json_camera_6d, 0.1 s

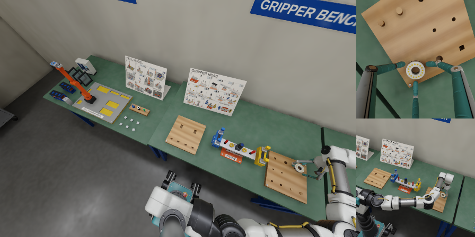R 812 329 877, 1 48 88, -13 -87 47, 67, tips 0 -40 199, 34 20 199, -35 20 199. Base. Camera 973, -1 -47 -88
{"arm": {"position": [0.812, 0.329, 0.877], "rotation": [-0.991, 0.120, -0.054, -0.132, -0.871, 0.473], "gripper": 0.067, "thumb": [0.000, -0.040, 0.199], "index": [0.034, 0.020, 0.199], "middle": [-0.035, 0.020, 0.199]}, "base": [0.000, 0.000, 0.000]}

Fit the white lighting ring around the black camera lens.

{"arm": {"position": [0.812, 0.331, 0.882], "rotation": [-0.991, 0.121, -0.054, -0.132, -0.872, 0.472], "gripper": 0.060, "thumb": [0.000, -0.035, 0.199], "index": [0.030, 0.018, 0.199], "middle": [-0.031, 0.018, 0.199]}, "base": [0.000, 0.000, 0.000]}
